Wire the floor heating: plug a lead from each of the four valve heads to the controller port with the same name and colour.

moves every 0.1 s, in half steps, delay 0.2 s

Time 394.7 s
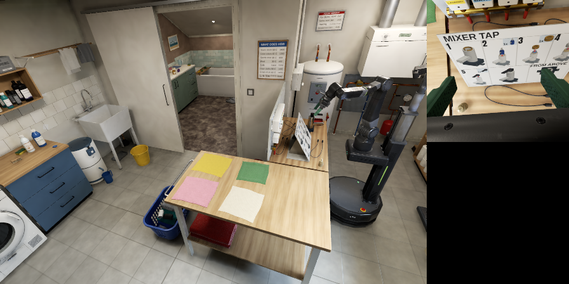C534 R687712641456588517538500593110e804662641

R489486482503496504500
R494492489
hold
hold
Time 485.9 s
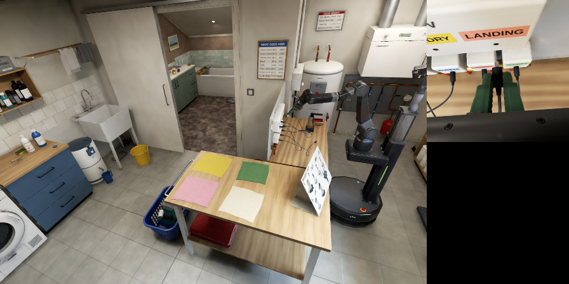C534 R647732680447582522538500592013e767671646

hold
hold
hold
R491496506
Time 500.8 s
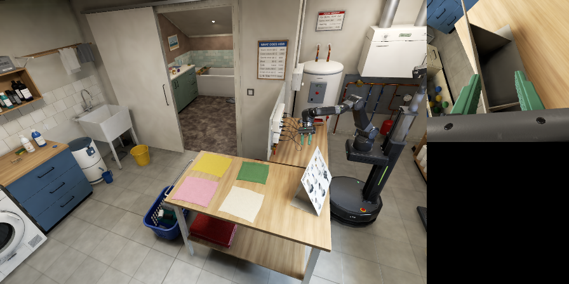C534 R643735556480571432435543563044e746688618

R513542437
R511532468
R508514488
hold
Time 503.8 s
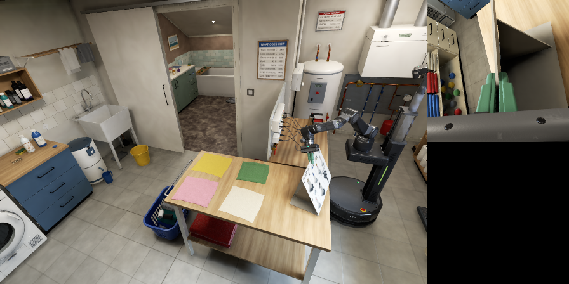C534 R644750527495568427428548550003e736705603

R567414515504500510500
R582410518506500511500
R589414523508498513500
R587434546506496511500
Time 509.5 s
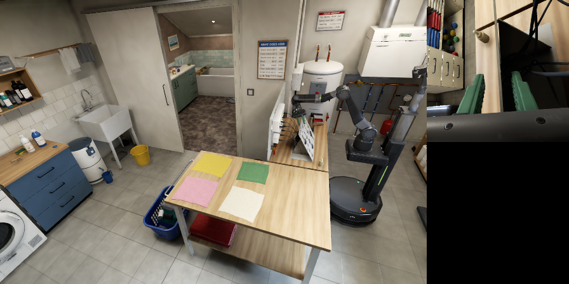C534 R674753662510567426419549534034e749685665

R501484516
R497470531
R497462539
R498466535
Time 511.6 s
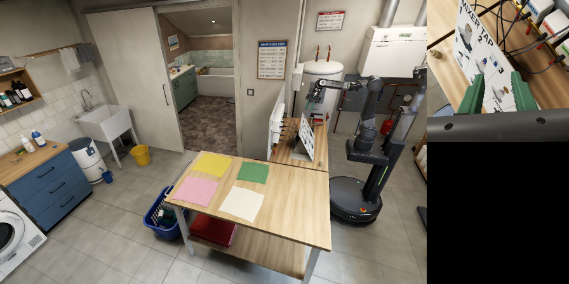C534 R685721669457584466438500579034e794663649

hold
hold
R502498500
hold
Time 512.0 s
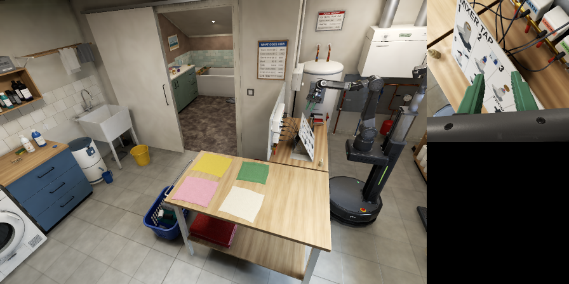C534 R685722669457584467439500579034e795663648

hold
hold
hold
hold
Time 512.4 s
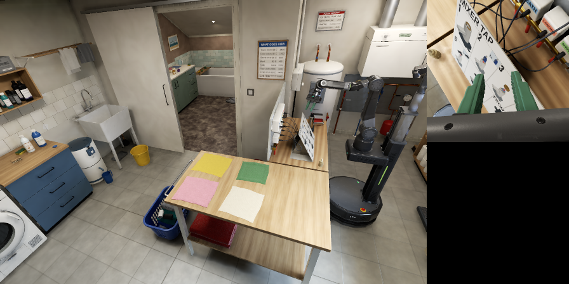C534 R685721669457584467439500579034e795663649

hold
hold
hold
hold
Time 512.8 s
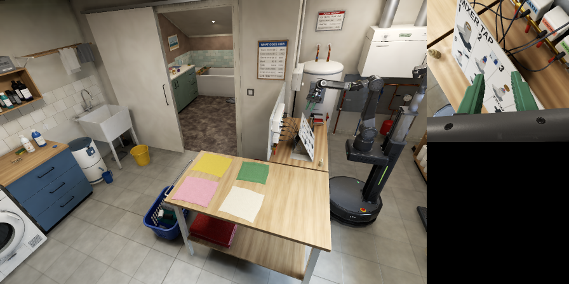C534 R685721669457584467439500579034e795663649

done
